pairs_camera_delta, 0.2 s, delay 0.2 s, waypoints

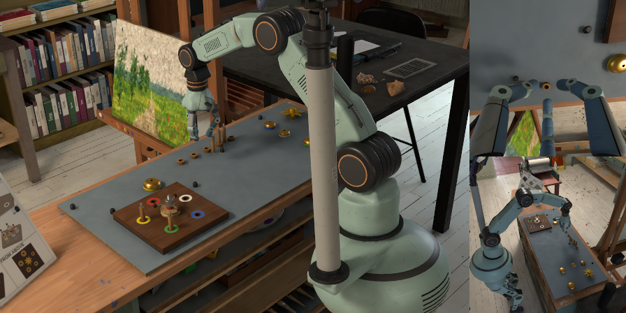R -106 -72 1878, 3 87 49, -99 8 -8, 34, tips 0 -25 147, 22 13 147, -22 12 146. Base. Camera 1877, -3 -87 -49

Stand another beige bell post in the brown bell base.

position x=+28 y=-26 z=+61 rotation rx=+0.3 ry=+0.2 rz=-0.2 grip=+1 thumb thumb_x=+0 thumb_y=+0 thumb_z=+0 index index_x=+1 index_y=+0 index_z=+0 middle middle_x=+0 middle_y=+0 middle_z=+0 | base forward=-1 left=+0 turn_left=+0.0
